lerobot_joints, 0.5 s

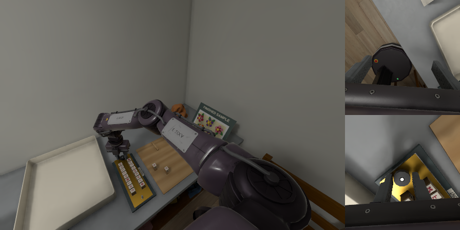R joints 90 14 -127 42 -63 26 -8, 640 -228 42, 0 0 -100, -74 -68 0, 35. L joints 153 42 -146 114 -67 36 -172, 444 268 292, 0 0 -100, 67 -75 0, 110. Torso joints 742. Base. Camera 115 -65 670, 54 -61 -58, -75 -66 0
{"right_j1.pos": 89.6, "right_j2.pos": 14.2, "right_j3.pos": -126.7, "right_j4.pos": 42.3, "right_j5.pos": -62.8, "right_j6.pos": 25.6, "right_j7.pos": -7.9, "right_grip.pos": 32, "left_j1.pos": 153.0, "left_j2.pos": 42.1, "left_j3.pos": -146.5, "left_j4.pos": 113.7, "left_j5.pos": -67.4, "left_j6.pos": 35.8, "left_j7.pos": -171.8, "left_grip.pos": 100, "t1.pos": 741.9, "forward.pos": 0.0, "left.pos": 0.0, "turn_left.pos": 0.0}

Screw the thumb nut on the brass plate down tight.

{"right_j1.pos": 90.6, "right_j2.pos": 13.7, "right_j3.pos": -129.3, "right_j4.pos": 42.9, "right_j5.pos": -61.3, "right_j6.pos": 27.8, "right_j7.pos": -66.0, "right_grip.pos": 32, "left_j1.pos": 153.2, "left_j2.pos": 42.0, "left_j3.pos": -146.4, "left_j4.pos": 113.6, "left_j5.pos": -67.5, "left_j6.pos": 36.0, "left_j7.pos": -171.9, "left_grip.pos": 100, "t1.pos": 740.4, "forward.pos": -0.2, "left.pos": 0.0, "turn_left.pos": 0.0}
